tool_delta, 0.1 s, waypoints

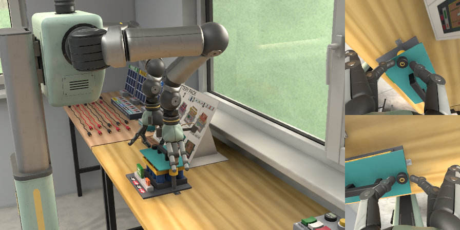R -24 634 1485, 0 100 -1, 26 -1 -97, 31, tips 0 -25 144, 23 99 133, 0 24 146, -23 101 130. L -98 632 1663, 0 100 0, 98 0 -22, 31, tips 0 25 144, 23 -98 133, 0 -24 146, -23 -98 133. Base. Camera 754, -1 29 96, 100 4 0

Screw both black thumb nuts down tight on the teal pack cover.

R501500500500500470499t500501500i500504497m500500500r500502499 L499500500500500471501t500500500i500496496m500500500r500497497 B500500500
